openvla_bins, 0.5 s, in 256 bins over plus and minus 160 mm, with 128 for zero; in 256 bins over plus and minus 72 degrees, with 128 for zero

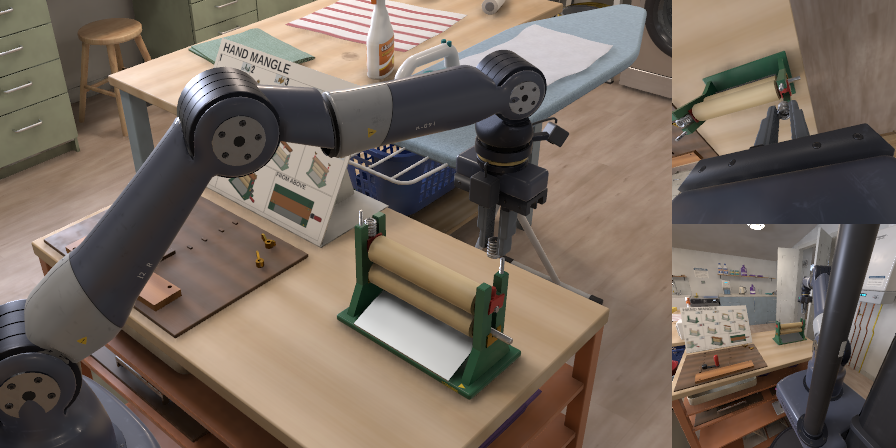R 212 23 1089, 4 83 55, 71 37 -60, 18. Base. Camera 860, -4 -84 -55

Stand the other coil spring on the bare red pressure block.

128 131 130 128 128 128 0 128 128 128
